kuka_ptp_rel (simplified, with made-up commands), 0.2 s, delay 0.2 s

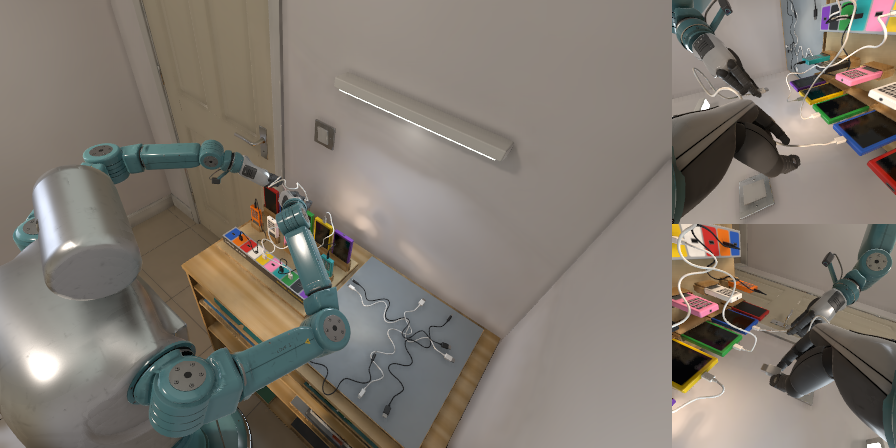R joints 75 19 -60 93 39 -50 -43, 641 11 1111, 88 0 -47, 0 100 0, 3, tips 15 34 124, 16 59 125, 6 45 63. L joints 92 47 -84 90 85 -28 -67, 667 168 1093, 84 0 -54, 0 100 0, 12, tips 15 -28 124, 15 -65 125, 6 -43 75. Torso joints 319. Base. Camera 26 -521 1843, 59 39 -71, 63 -78 9

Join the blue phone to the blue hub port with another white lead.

R: PTP_REL {A1 -0.22, A2 0.76, A3 0.23, A4 0.62, A5 0.34, A6 0.20, A7 -0.08}
R: GRIP(0.0)
L: PTP_REL {A1 0.35, A2 -0.43, A3 -0.25, A4 0.28, A5 -1.34, A6 -0.20, A7 1.51}
L: GRIP(11.3)
SET_base({forward 3.2, left 45.7, turn_left 4.20})
